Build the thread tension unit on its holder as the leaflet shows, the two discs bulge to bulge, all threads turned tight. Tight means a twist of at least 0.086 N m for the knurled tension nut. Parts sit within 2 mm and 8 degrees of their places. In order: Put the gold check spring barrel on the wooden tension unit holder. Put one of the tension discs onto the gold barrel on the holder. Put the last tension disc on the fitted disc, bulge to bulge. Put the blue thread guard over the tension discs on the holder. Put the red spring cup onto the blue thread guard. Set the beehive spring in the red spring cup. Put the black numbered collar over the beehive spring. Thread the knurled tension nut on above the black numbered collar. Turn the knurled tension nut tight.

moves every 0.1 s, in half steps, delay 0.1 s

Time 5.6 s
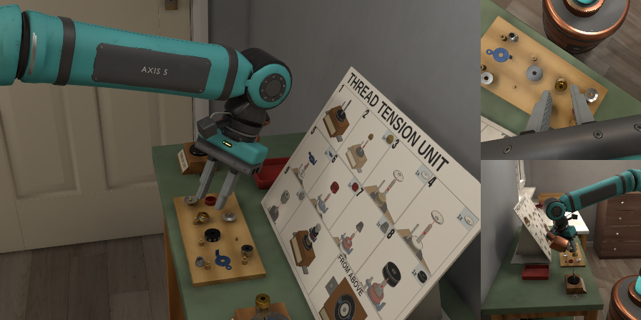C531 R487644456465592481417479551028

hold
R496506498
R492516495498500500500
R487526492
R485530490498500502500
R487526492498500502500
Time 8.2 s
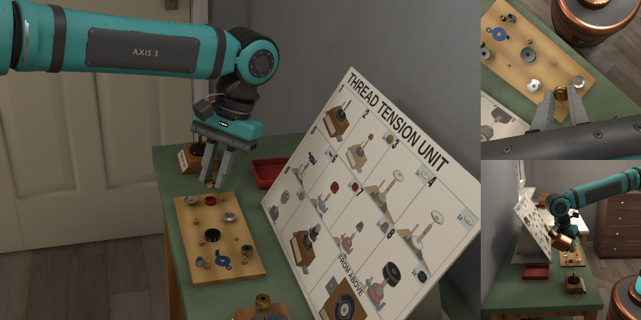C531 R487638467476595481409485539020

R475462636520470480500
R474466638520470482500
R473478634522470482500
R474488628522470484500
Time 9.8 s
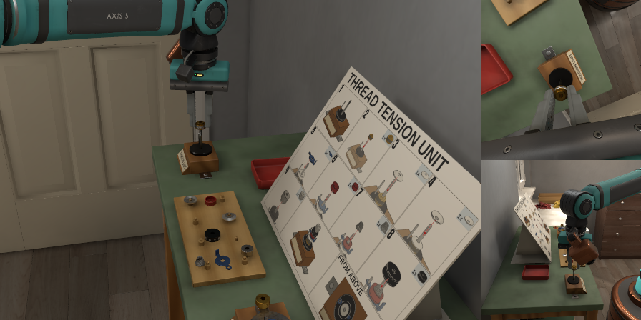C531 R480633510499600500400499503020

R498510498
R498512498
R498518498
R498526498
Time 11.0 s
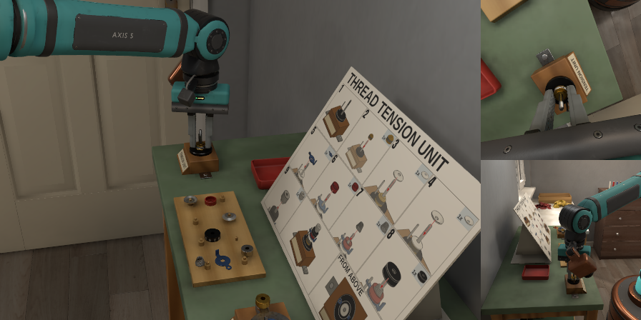C531 R480645510498600500400498503020

hold
R498500498500500500510
R498500498500500500507
hold
hold
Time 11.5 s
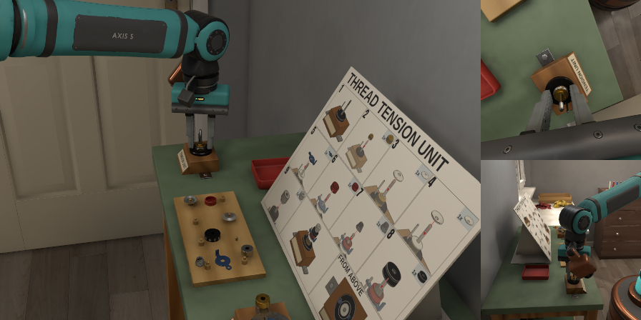C531 R480645509498600500400498503027

R498478500
R498446500
R502422484500500498505
R509414457
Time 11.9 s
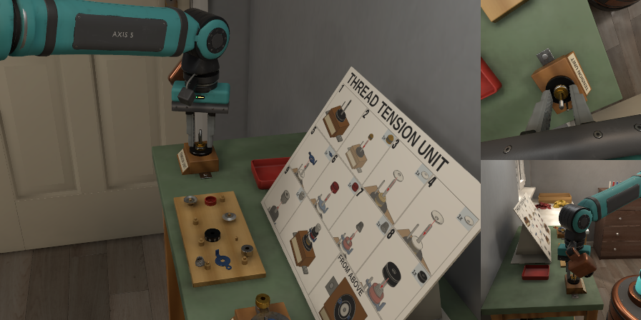C531 R480643510498600500400498503027

R521434422500498498500
R530470391500496500500
R535502371500494500500
R538522361500494500500
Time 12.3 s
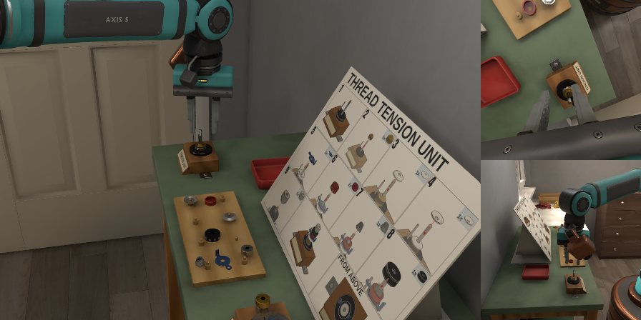C531 R484632498499600500400499502032

R538528357500494498500
R540530356498494498500
R540532358498494498500
R538536359498494498500
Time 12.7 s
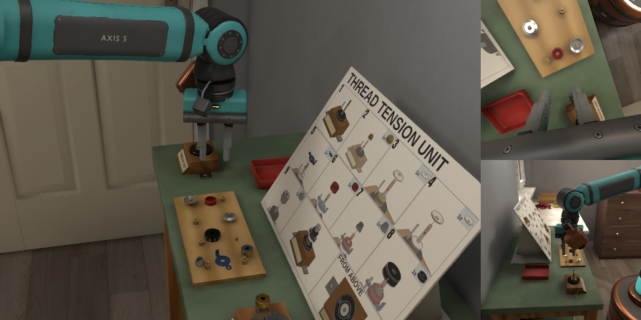C531 R489637479499600501400499499032

R532542379500494498500
R522550412500494498500
R514546449
R505532476
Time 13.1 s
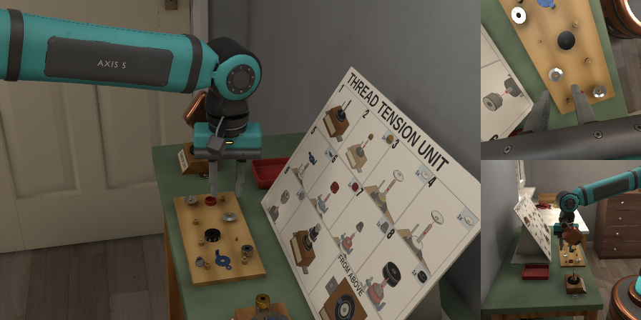C531 R495643459499600501400499496032

hold
hold
hold
hold
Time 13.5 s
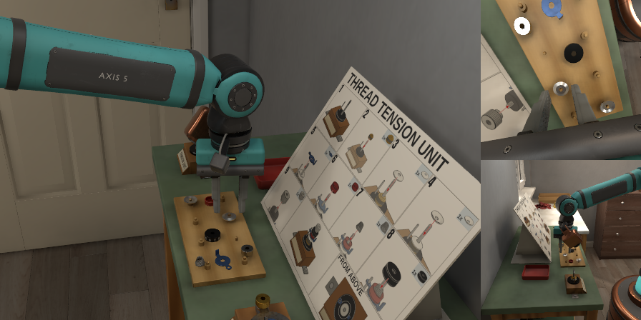C531 R496647456500600500400500495032

R498508500
R498516500
R498522500
R498520498
R498514498
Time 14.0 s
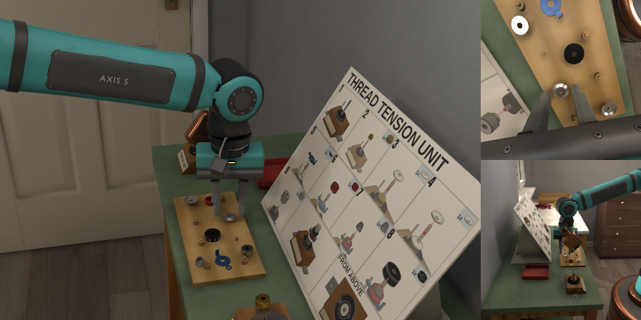C531 R496650456500600500400500495032

hold
hold
hold
R498498500500500500489
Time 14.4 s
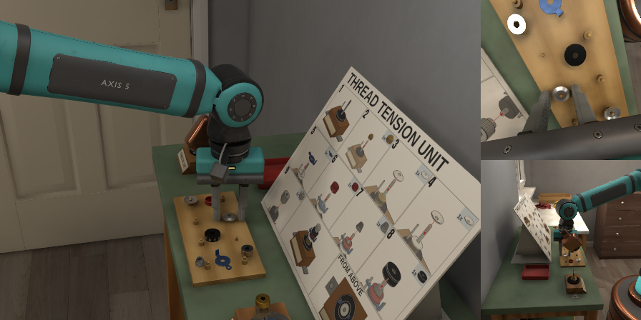C531 R496652456500600500400500495032

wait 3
R498498498500500500496
hold
hold
R498478498
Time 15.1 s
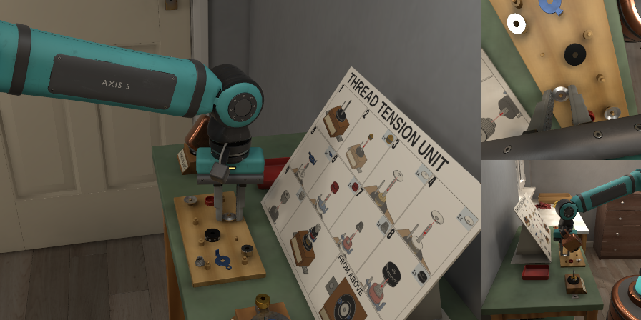C531 R496652456500600500400500495024

R496458504
R489432525500502498500
R482420554500504498500
R472428587500506500500
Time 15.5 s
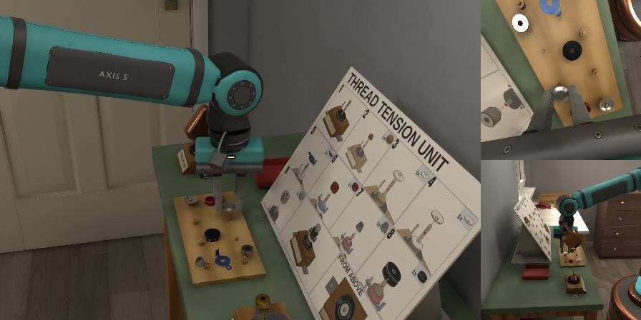C531 R495646458500600500400500495024

R465442611500506500500
R462458627
R459464632500504500500
R457466636502506500500
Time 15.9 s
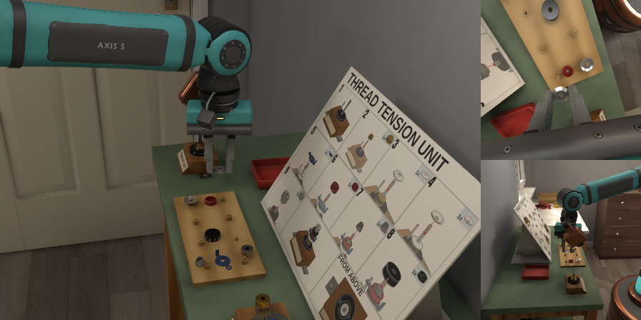C531 R490637475500600499400500498024

R457470636502506500500
R457480632502506500500
R460490624
R468504605502504500500
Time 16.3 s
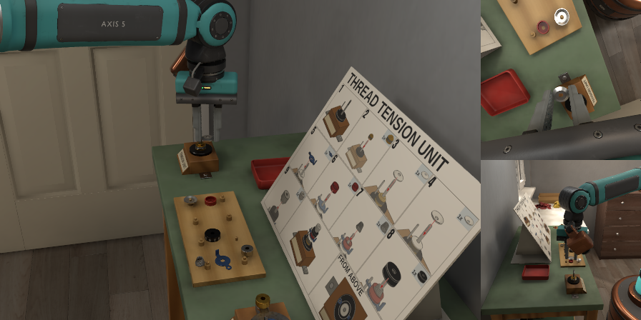C531 R484633497500600499400500501024

R475506580502504500500
R485508547
hold
hold
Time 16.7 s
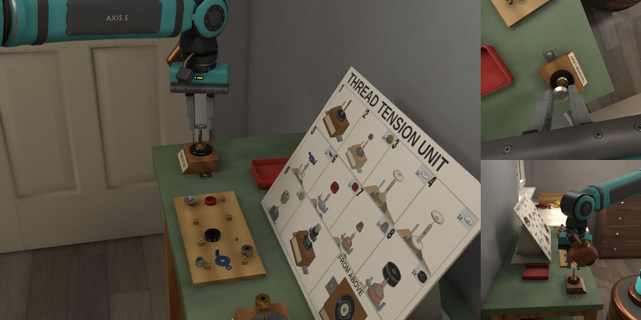C531 R481634509500600500400500503024

hold
hold
R496502500
R496506498
R496508498
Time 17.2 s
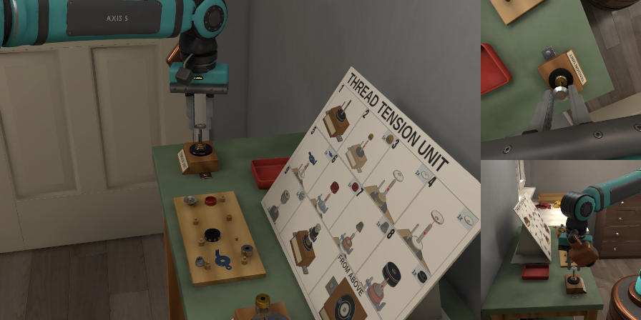C531 R480634510500600500400500503024

R498508498
R498510498
R498512498
R498516498
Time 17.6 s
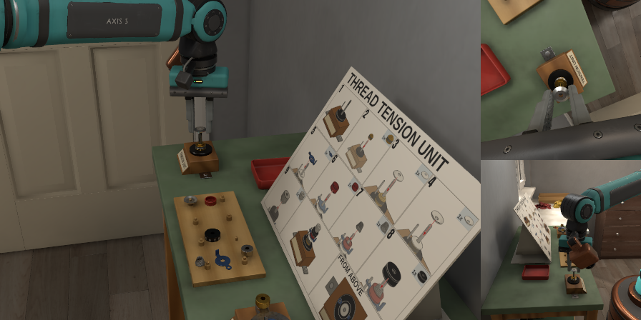C531 R480636510500600500400500503024

R498518498
R498522500
R498524500
R498524500
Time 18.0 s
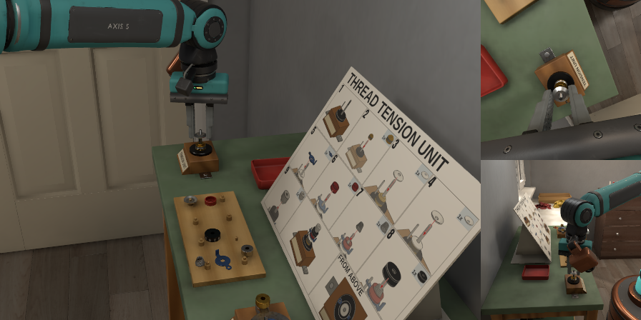C531 R480640510500600500400500503024

R498524498
R498518498
R498514498
hold
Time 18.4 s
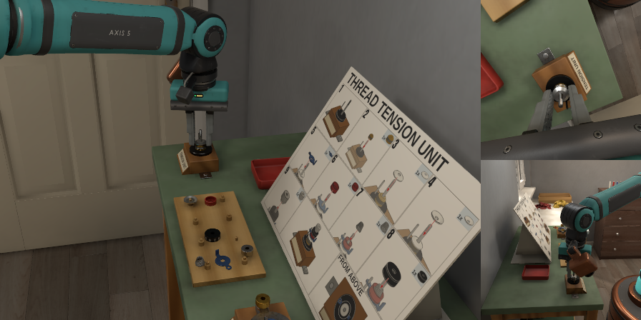C531 R480644510500600500400500503024

hold
hold
R498498498500500500510
R498498498500500500506
hold
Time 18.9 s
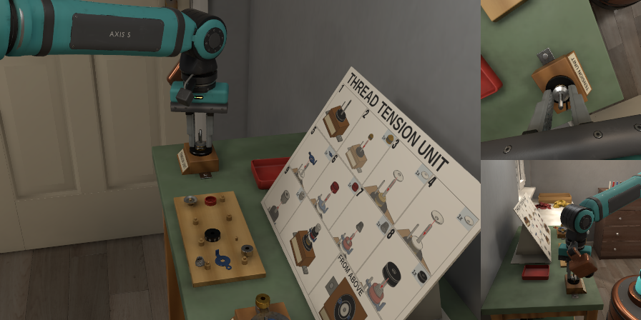C531 R480644510500600500400500503032

hold
R496480500
R496448500
R496426481500506500500
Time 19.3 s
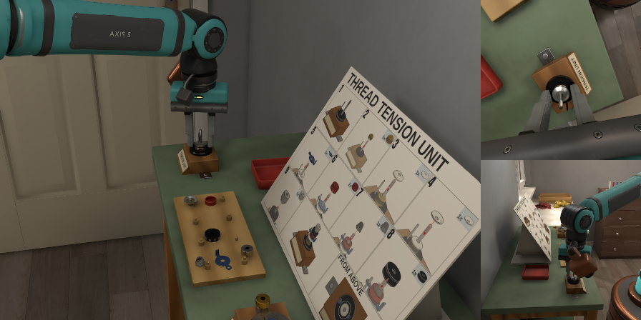C531 R480644510500600500400500503030

R495422451500514500503
R493446417500526500500
R493480386500538500500
R492512370500548500500
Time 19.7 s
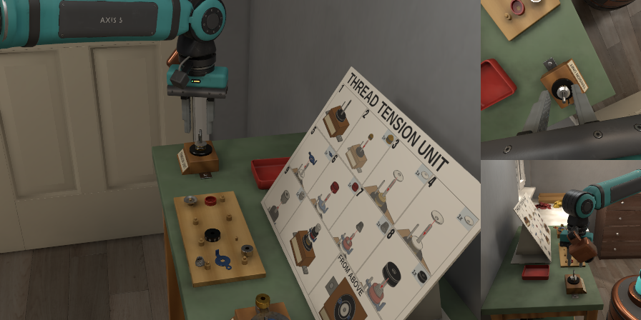C531 R480633502500600500401500512033

R491530362500552500500
R490540360500552500500
R489544362500552500500
R491548382498550500500
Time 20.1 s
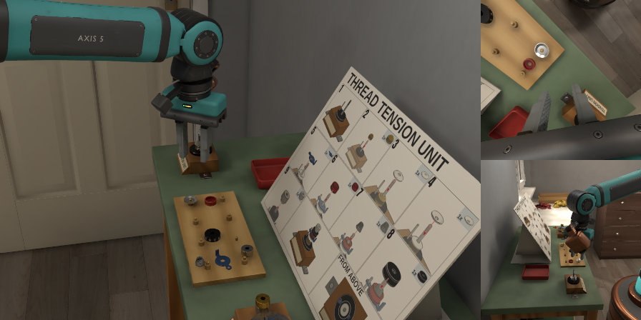C531 R479639478500600501409499542033

R493554417498544500500
R495548453498532500500
R496532477
hold
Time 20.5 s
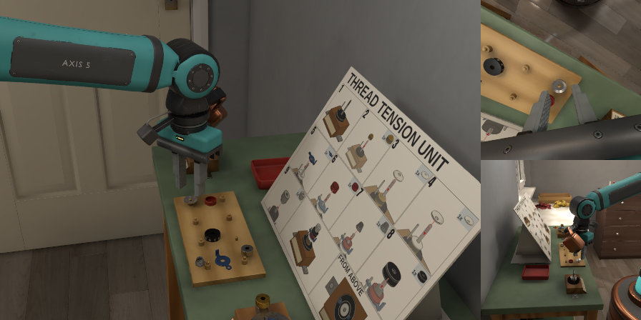C531 R478646468499600500419499558033

hold
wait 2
R498504500
R498512500
R498516500
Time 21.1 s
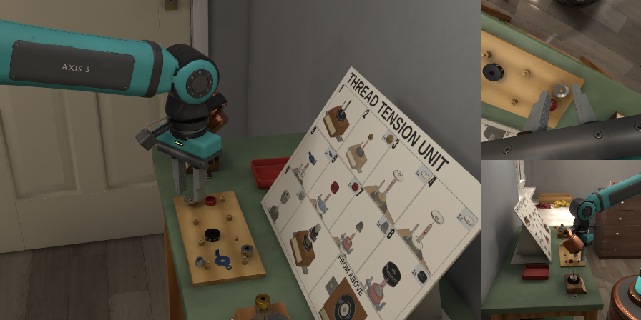C531 R478648467500600500420500560033

R500516500
hold
R498504498
hold
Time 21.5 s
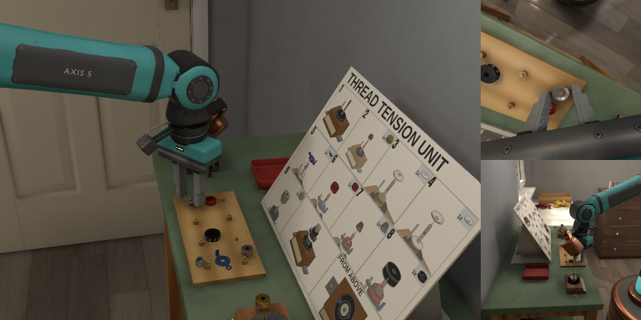C531 R478650468500600500420500560033

R496498498500502500489
hold
hold
hold
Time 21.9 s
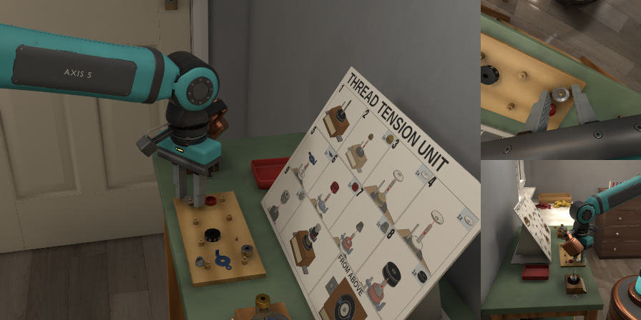C531 R478651468500600500420500560033

hold
R498496498500500498496
hold
hold
hold
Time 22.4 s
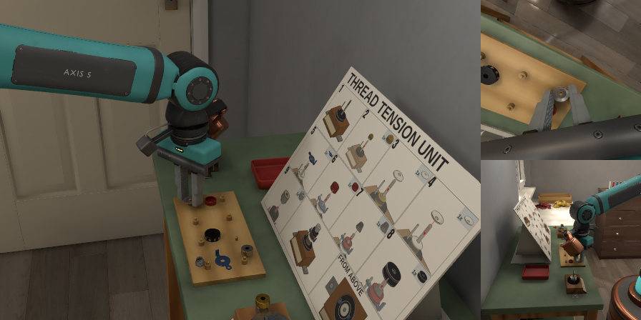C531 R478651468500600500420500560024

hold
R498480500500494500500
R500460504500486500500
R501436526500476500500
R502424551500466500500
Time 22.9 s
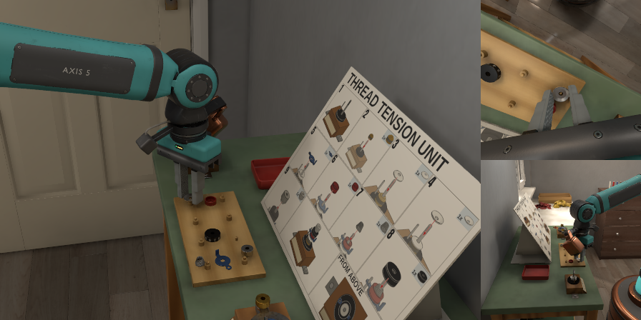C531 R478648468500600500419500558024

R503426585500460500500
R504436609500456500500
R504446625500456500500
R505456631500456500500
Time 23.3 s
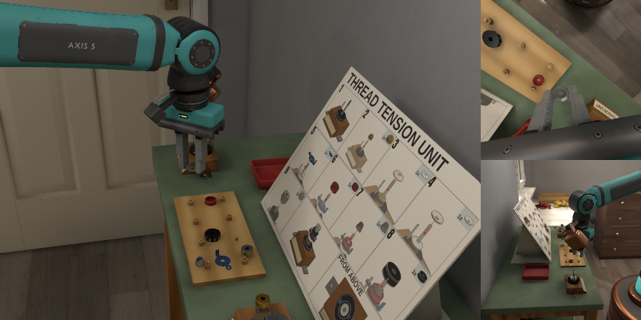C531 R479637478500600500409501541024

R505468631502456500500
R504484623502456500500
R503498603502462500500
R501506579502468500500
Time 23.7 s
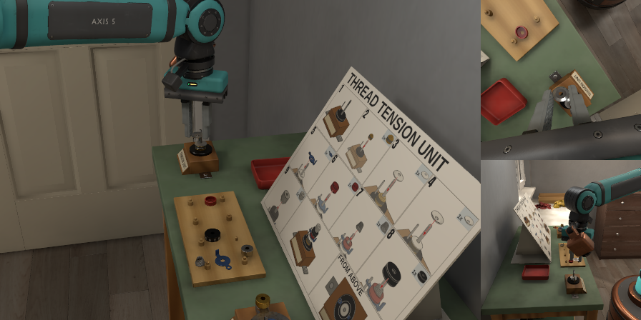C531 R480632499500600499402501518024

R501504548502480500500
R500502522
hold
hold
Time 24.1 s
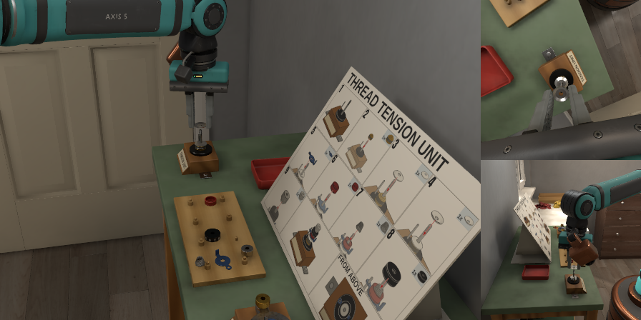C531 R480633509500600500400500504024

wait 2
R498502498
R498506498
R498510498
R498510498
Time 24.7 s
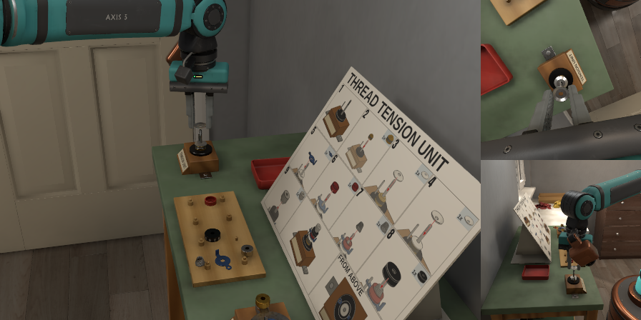C531 R480634510500600500400500504024

R498510498
R498512498
R498518498
R498524498
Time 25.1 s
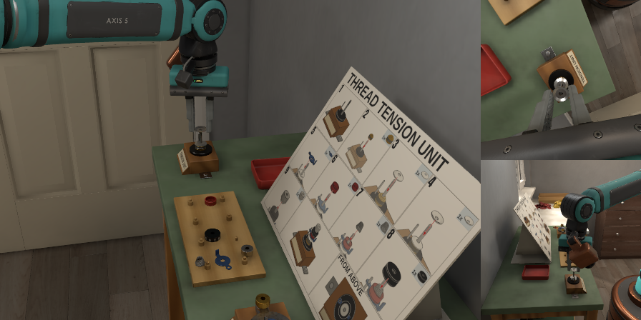C531 R480636510500600500400500504024

R496530498
R496530500
R498524500
R498516500
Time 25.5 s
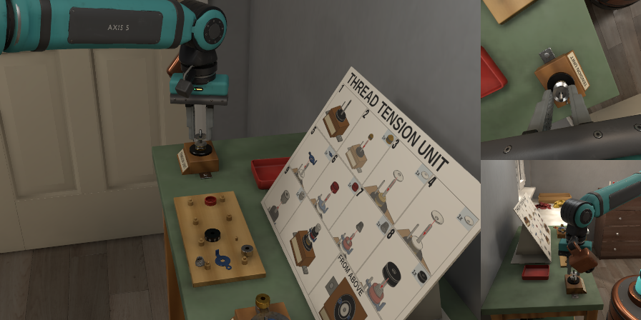C531 R480641510500600500400500504024

hold
hold
R498498498
hold
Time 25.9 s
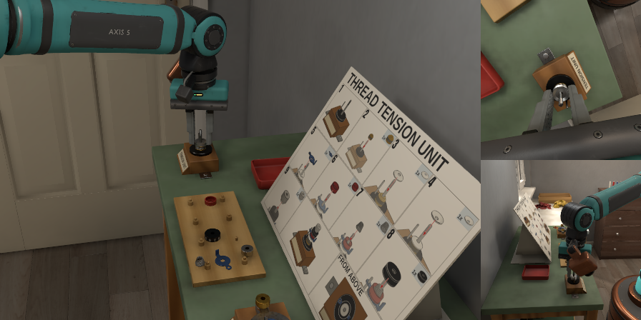C531 R480643510500600500400500504024

hold
R498498498500498500510
R498498498500498500506
hold
hold
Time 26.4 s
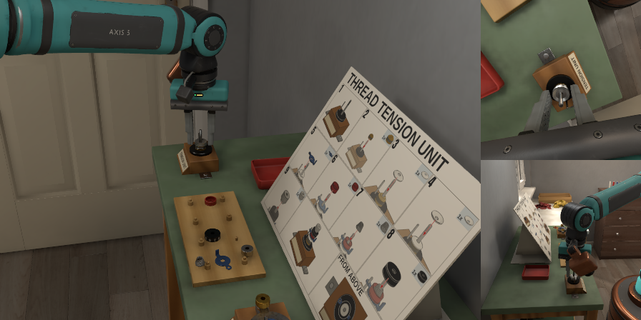C531 R480643510500600500400500503030

R498478498
R498446498
R500426478500508498519
R506426442500522500500
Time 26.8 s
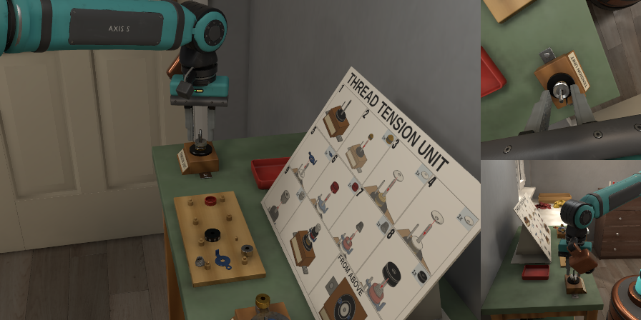C531 R480638509500600500400500503031

R513448403500536500500
R520478371500544500500
R522502358500546500500
R523514352500546500500
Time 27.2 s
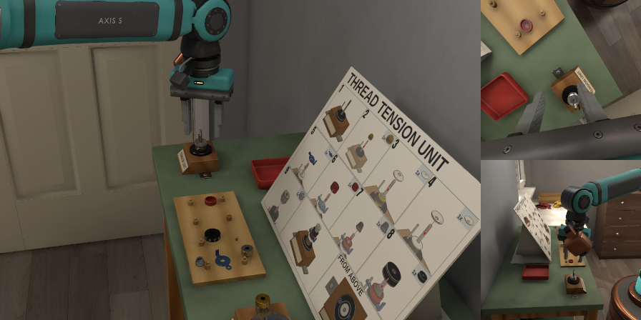C531 R483632492500600501403500524049

R523518350498548500500
R523520350498548500500
R523520348498548500500
R523520348500546500500
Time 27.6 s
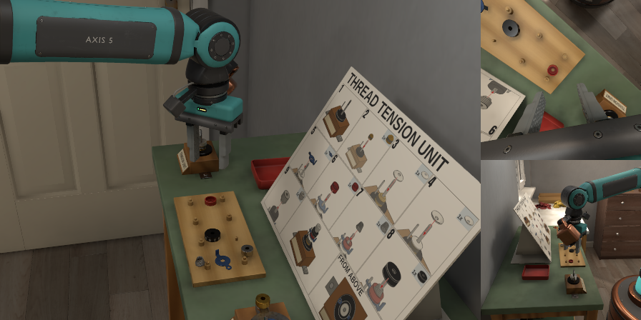C531 R487635469500600500412500548049

R523522348500546500500
R523520348498546500500
R523522350498548500500
R523526352498548500500
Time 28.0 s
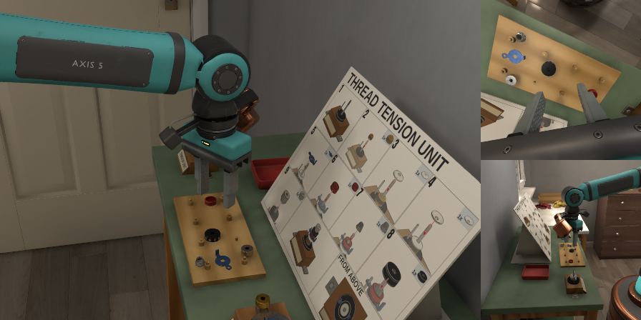C531 R491639448499600501425499566049

R520532373498544498500
R514544407498538498500
R508542447498528500500
R503530474
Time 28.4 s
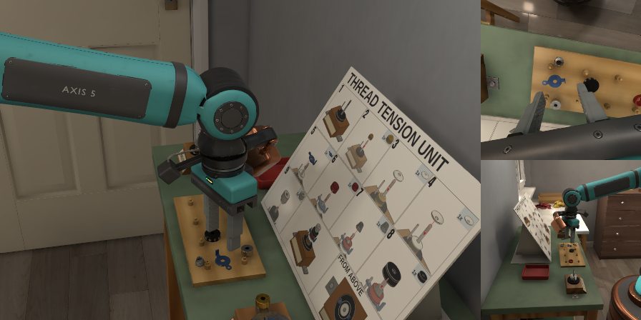C531 R494645429500600501444499583049

hold
hold
hold
hold
R498512500
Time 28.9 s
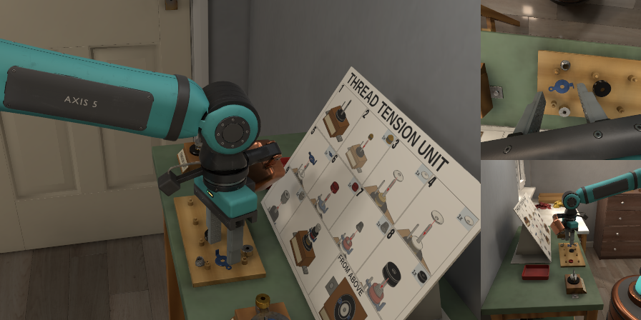C531 R494647428500600500447500585049

R498524498
R498530498
R498528498
R496518498
